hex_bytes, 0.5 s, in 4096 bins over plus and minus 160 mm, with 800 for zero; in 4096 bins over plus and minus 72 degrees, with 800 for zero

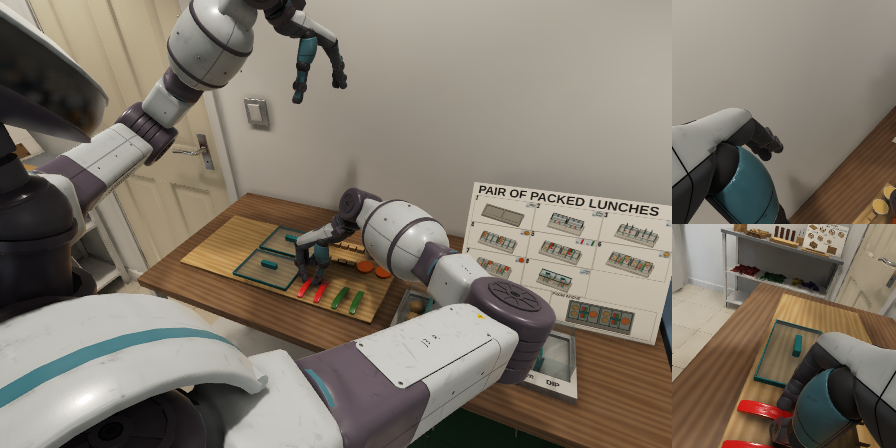R -108 684 746, -15 95 -26, -84 2 54, 2, tips 22 42 153, 24 73 155, 9 54 85. L -50 228 889, 0 100 0, -66 0 -75, 119, tips 22 14 152, 30 -130 154, 6 -130 154. Base. Camera 716, -3 57 82, 100 6 0

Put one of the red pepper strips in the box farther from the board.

91A6524657F478C7FEFFD8067EF807800800800800800800800800800800800800000800800800800800800800800800800800800
